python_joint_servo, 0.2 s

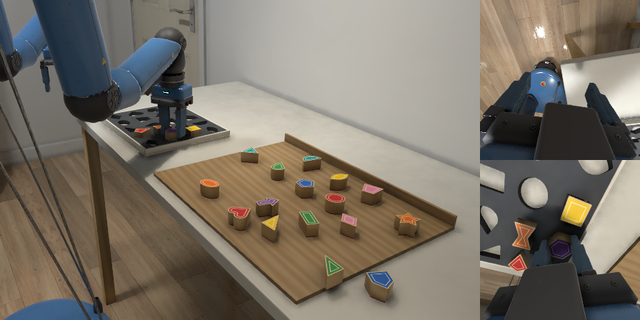R joints -28 6 99 0 -105 5, 424 -34 40, 0 0 -100, 38 -92 0, 36. L joints 40 2 109 0 -111 20, 355 447 68, 0 0 -100, 87 -50 0, 94. Torso joints 710. Base. Camera -227 -974 462, 63 66 -41, 73 -68 2
right.servo_j([-0.484, 0.100, 1.734, 0.002, -1.834, 0.095])
right.gripper.move(0.036)
left.servo_j([0.700, 0.035, 1.902, 0.001, -1.936, 0.352])
left.gripper.move(0.094)
torso.move(0.710)
base.move(0.000, 0.000, 0.000)

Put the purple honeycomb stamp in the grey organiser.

right.servo_j([-0.484, 0.098, 1.722, 0.002, -1.818, 0.095])
right.gripper.move(0.033)
